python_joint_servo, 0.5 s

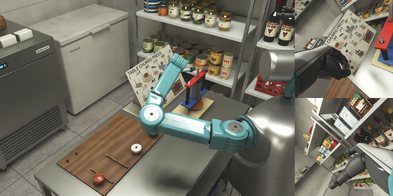R joints 93 43 -7 127 35 -106 120, 499 -316 547, 87 50 3, 50 -87 -2, 96, tips 15 -12 123, 21 106 124, 4 106 125. L joints 107 57 -68 110 70 -91 52, 554 274 230, 0 0 -100, -100 -6 0, 22, tips 15 -28 124, 24 -66 125, 7 -66 125. Torso joints 211. Base. Camera -437 817 991, 74 -33 -59, -41 -91 0
right.servo_j([1.623, 0.744, -0.128, 2.210, 0.605, -1.854, 2.091])
right.gripper.move(0.096)
right.move_thumb(0.015, -0.012, 0.123)
right.move_index(0.021, 0.106, 0.124)
right.move_middle(0.004, 0.106, 0.125)
left.servo_j([1.861, 0.992, -1.192, 1.924, 1.224, -1.595, 0.915])
left.gripper.move(0.022)
left.move_thumb(0.015, -0.028, 0.124)
left.move_index(0.024, -0.066, 0.125)
left.move_middle(0.007, -0.066, 0.125)
torso.move(0.211)
base.move(0.000, 0.000, 0.000)

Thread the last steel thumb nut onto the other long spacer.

right.servo_j([1.622, 0.744, -0.128, 2.211, 0.605, -1.854, 2.091])
left.servo_j([1.971, 0.696, -1.216, 1.835, 1.269, -1.652, 0.986])
left.gripper.move(0.008)
left.move_thumb(0.016, -0.040, 0.121)
left.move_index(0.023, -0.060, 0.123)
left.move_middle(0.006, -0.060, 0.123)
